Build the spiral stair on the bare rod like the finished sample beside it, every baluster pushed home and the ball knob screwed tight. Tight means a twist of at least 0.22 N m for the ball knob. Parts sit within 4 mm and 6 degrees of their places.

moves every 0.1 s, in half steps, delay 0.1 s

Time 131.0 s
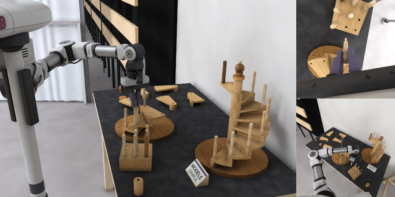C521 R488627567500600500412500453012e407580606

R559466612
R558466610
R549484592
R534514561
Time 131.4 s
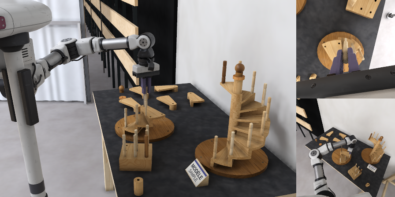C521 R499621588500600499412500453012e411577604

R519530533
hold
hold
R500500500
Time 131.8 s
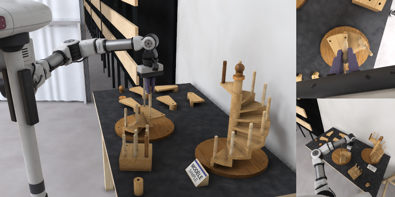C521 R501625592501600500412501453012e413579604

hold
hold
hold
R501506497
R501514497
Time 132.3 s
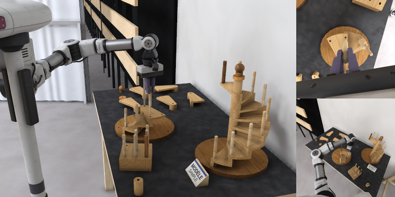C521 R501625592501600500412501453012e413579604

R502522499501500502500
R502528499
R502536499
R500544500
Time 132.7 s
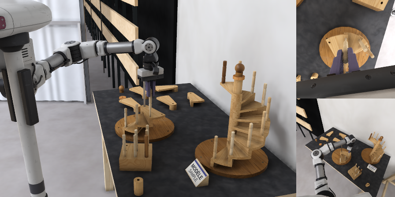C521 R502630592500600501412500453012e413581604

R498542501
R500534500
R500524500
R499520498
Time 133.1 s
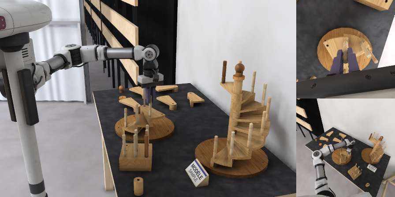C521 R502638592500600501412500453012e413585604

R499512498
hold
hold
R500502500500500500522
hold
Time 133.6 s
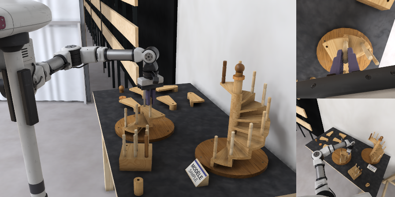C521 R502639592500600501412501453012e413585605

hold
hold
hold
hold
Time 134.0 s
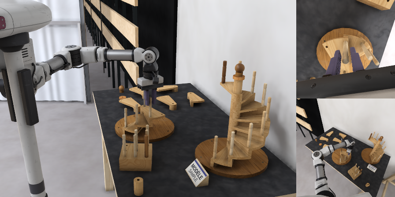C521 R502639592500600501412501453034e413586605

R500500500
hold
R500480500
R500446500
R483424511499504498500e485468502
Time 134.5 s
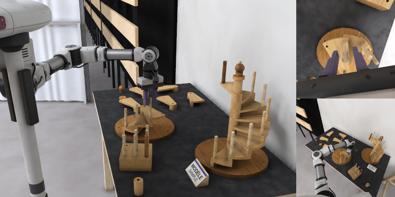C521 R502635592500600501412501453034e413583604

R451430531500510500500e451476512
R418456554500516500500
R398484567500520500500
R390504572498522501500
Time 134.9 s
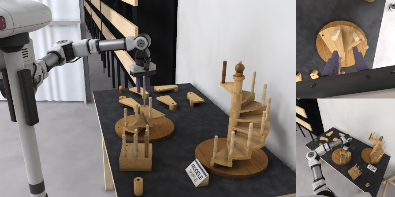C521 R488625601501600502408501462034e399580608

R387510572498524501500
R388510573498524501500
R388510573501524502500
R388510573501522502500
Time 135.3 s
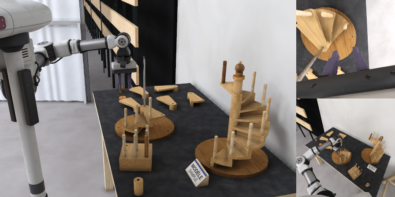C521 R465627615500600501403501477034e376583609

R388510571501522502500e402518487
R391510571500522500500
R397510565500522500500
R421506550500516500500
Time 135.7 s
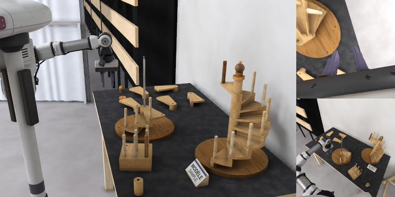C521 R443629629501600501400501493034e357586606

R459502526501508502500
hold
hold
hold
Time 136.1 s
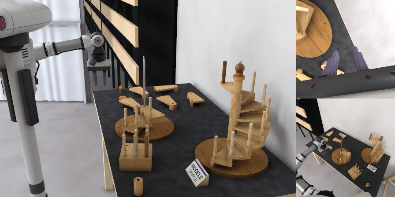C521 R438629632500600502400500496034e353586604

hold
B502502499
B504505496
B508508493
B511511490
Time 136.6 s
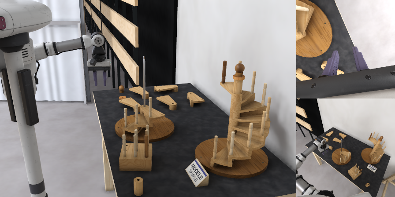C521 R439629633500600502400500497034e354586606

B514514487
B517518484
B521521481
B524524479
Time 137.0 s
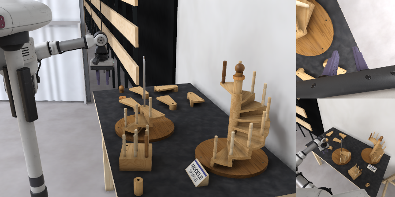C521 R442629638500600502400500501034e357586615

B527527476
B529529474
B532532471
B535534469
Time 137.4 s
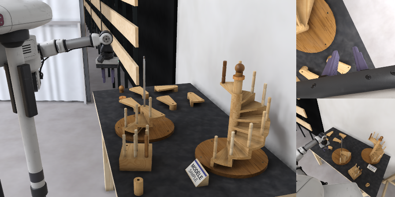C521 R449629646500600502400500507034e363586630

B537537466
B539538465
B541540463
B543542462
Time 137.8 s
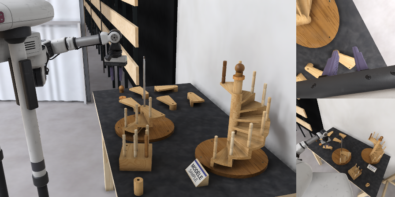C521 R460629657500600502401500517034e373586650

B545544460
B546545459
B547546458
B548546458
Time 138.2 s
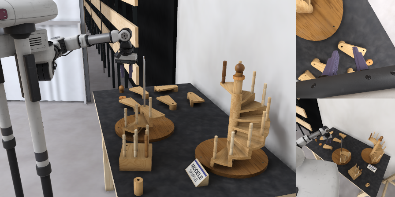C521 R474629668501600502404500528034e386586671

B549547457
B549547456
B549548456
B549547457
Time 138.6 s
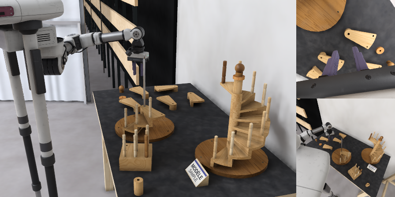C521 R490629679501600502408500539034e404586692

B549547457
B548546457
B547546458
B546545459
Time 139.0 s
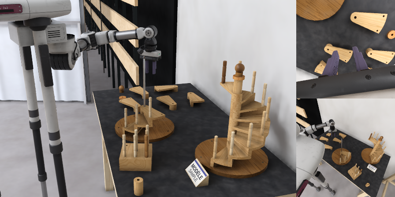C521 R507629687501600501413500550034e423586710

B545544460
B544543461
B542541463
B540539465
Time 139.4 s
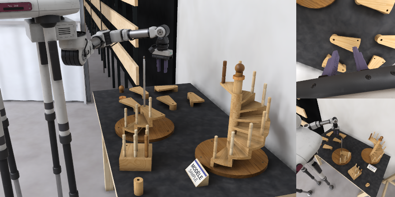C521 R524629693501600501419500559034e443586725

B537536466
B535535468
B533532470
B530530473
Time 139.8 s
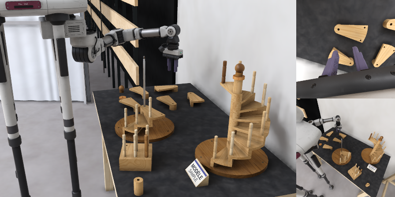C521 R538629696501600501425500566034e460586736

B527527476
B524525478
B521522481
B518518483
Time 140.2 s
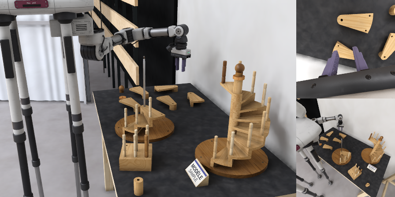C521 R549629698501600501430500571034e472586742

B515515487
B512512489
B508509493
B505505495
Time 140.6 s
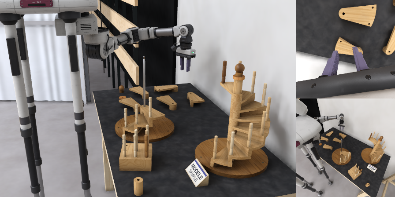C521 R555629699501600501432500574034e479586745

hold
hold
hold
hold
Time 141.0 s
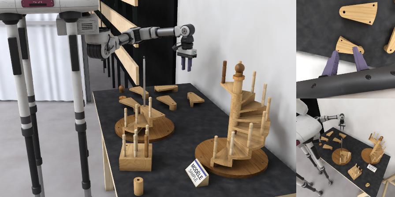C521 R556629698501600501433500574034e480586745

hold
hold
R488514529502506499540
R475530561502512496540
R462546590504518495540
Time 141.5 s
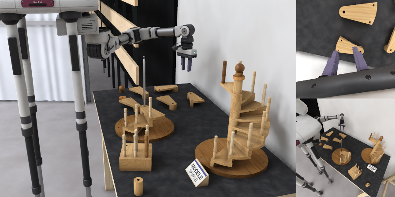C521 R554631702502600502435500576034e475588748

R458554602504522495540
R454558610504524495540
R454560610503524493540
R454558610503522493530
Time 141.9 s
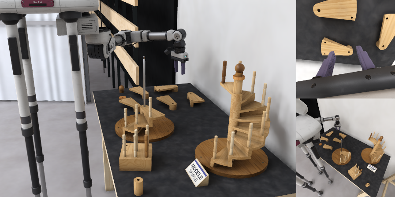C521 R546642723506600504447500585065e457594755

R455558612506522494500e413538515
R455558612506522494500
R455560609503522493500
R456562606503522493500
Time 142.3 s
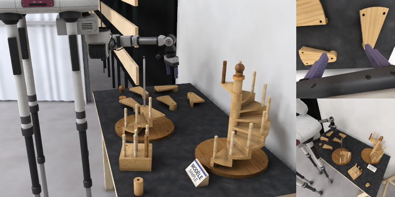C521 R536654745511599505461500592088e439601757

R460564594503520493500
R472566565502514496500
R487562532
R496542509502502499500
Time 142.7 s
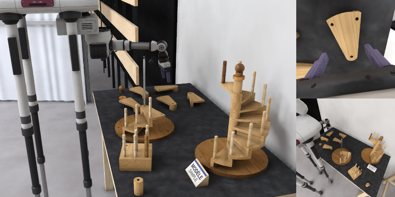C521 R530666761515599505472500596088e431606757

hold
hold
hold
hold
